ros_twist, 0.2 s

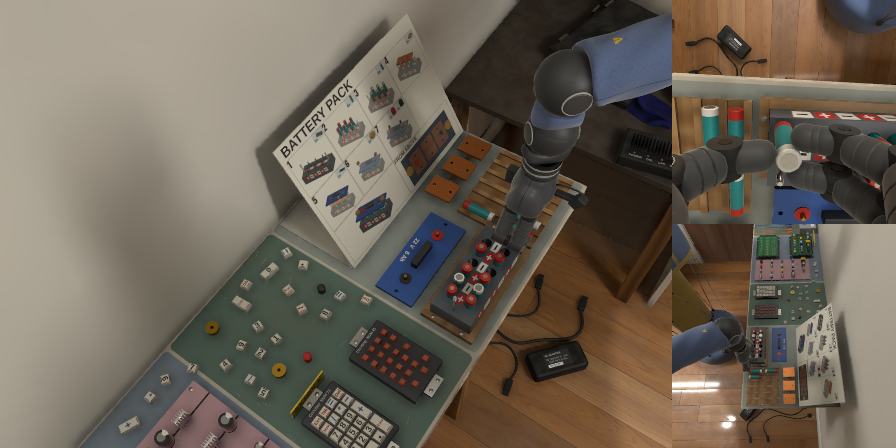R 692 -155 92, -3 5 -100, -49 87 6, 8, tips 0 -17 158, 15 14 160, -15 13 160. Base. Camera 227 318 1092, 53 -15 -83, -40 -91 -9

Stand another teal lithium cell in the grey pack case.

twist: {linear: {x: 0.000, y: 0.000, z: 0.000}, angular: {x: 0.00, y: 0.00, z: 0.00}}
gripper: {position: 0.000}
thumb: {thumb_x: 0.000, thumb_y: 0.000, thumb_z: 0.000}
index: {index_x: 0.000, index_y: -0.006, index_z: -0.004}
middle: {middle_x: 0.000, middle_y: 0.000, middle_z: 0.000}
cmd_vel: {linear: {x: 0.000, y: 0.000}, angular: {z: 0.00}}
